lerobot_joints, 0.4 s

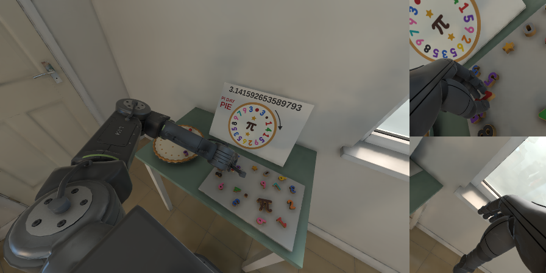R joints 140 67 -126 109 87 -66 41, 522 -319 328, 0 0 -100, 100 0 0, 81, tips 13 -10 103, 18 89 104, 3 90 105, -11 90 102, -24 88 86. L joints 81 50 -107 124 32 -72 93, 474 155 59, 0 0 -100, -100 -6 0, 9, tips 13 -28 104, 20 -49 105, 5 -50 105, -8 -33 52, -18 -33 47. Torso joints 709. Base. Camera 122 45 583, 59 41 -69, 57 -82 0
{"right_j1.pos": 140.2, "right_j2.pos": 66.7, "right_j3.pos": -125.5, "right_j4.pos": 108.7, "right_j5.pos": 87.4, "right_j6.pos": -66.3, "right_j7.pos": 40.9, "right_grip.pos": 100, "right_thumb_x.pos": 12.5, "right_thumb_y.pos": -10.4, "right_thumb_z.pos": 103.3, "right_index_x.pos": 17.7, "right_index_y.pos": 89.0, "right_index_z.pos": 104.3, "right_middle_x.pos": 3.3, "right_middle_y.pos": 89.6, "right_middle_z.pos": 105.3, "right_ring_x.pos": -10.5, "right_ring_y.pos": 89.9, "right_ring_z.pos": 102.2, "right_little_x.pos": -23.7, "right_little_y.pos": 87.8, "right_little_z.pos": 85.8, "left_j1.pos": 80.9, "left_j2.pos": 49.8, "left_j3.pos": -106.7, "left_j4.pos": 123.6, "left_j5.pos": 32.3, "left_j6.pos": -71.7, "left_j7.pos": 92.6, "left_grip.pos": 11, "left_thumb_x.pos": 13.1, "left_thumb_y.pos": -27.9, "left_thumb_z.pos": 104.5, "left_index_x.pos": 20.4, "left_index_y.pos": -48.9, "left_index_z.pos": 105.4, "left_middle_x.pos": 5.1, "left_middle_y.pos": -49.9, "left_middle_z.pos": 105.2, "left_ring_x.pos": -8.2, "left_ring_y.pos": -33.4, "left_ring_z.pos": 52.0, "left_little_x.pos": -17.6, "left_little_y.pos": -32.8, "left_little_z.pos": 46.9, "t1.pos": 708.5, "forward.pos": 0.0, "left.pos": 0.0, "turn_left.pos": 0.0}

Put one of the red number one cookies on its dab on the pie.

{"right_j1.pos": 140.1, "right_j2.pos": 66.7, "right_j3.pos": -125.6, "right_j4.pos": 108.7, "right_j5.pos": 87.3, "right_j6.pos": -66.2, "right_j7.pos": 41.0, "right_grip.pos": 100, "right_thumb_x.pos": 12.5, "right_thumb_y.pos": -10.3, "right_thumb_z.pos": 103.3, "right_index_x.pos": 17.8, "right_index_y.pos": 89.0, "right_index_z.pos": 104.3, "right_middle_x.pos": 3.3, "right_middle_y.pos": 89.6, "right_middle_z.pos": 105.3, "right_ring_x.pos": -10.6, "right_ring_y.pos": 89.9, "right_ring_z.pos": 102.2, "right_little_x.pos": -23.7, "right_little_y.pos": 87.8, "right_little_z.pos": 85.8, "left_j1.pos": 84.6, "left_j2.pos": 64.3, "left_j3.pos": -104.2, "left_j4.pos": 118.2, "left_j5.pos": 39.9, "left_j6.pos": -68.0, "left_j7.pos": 86.9, "left_grip.pos": 0, "left_thumb_x.pos": 13.7, "left_thumb_y.pos": -33.5, "left_thumb_z.pos": 103.1, "left_index_x.pos": 19.9, "left_index_y.pos": -46.1, "left_index_z.pos": 104.6, "left_middle_x.pos": 4.9, "left_middle_y.pos": -46.8, "left_middle_z.pos": 104.0, "left_ring_x.pos": -8.2, "left_ring_y.pos": -33.5, "left_ring_z.pos": 51.0, "left_little_x.pos": -17.8, "left_little_y.pos": -33.8, "left_little_z.pos": 45.2, "t1.pos": 709.3, "forward.pos": -0.1, "left.pos": 0.1, "turn_left.pos": 0.0}
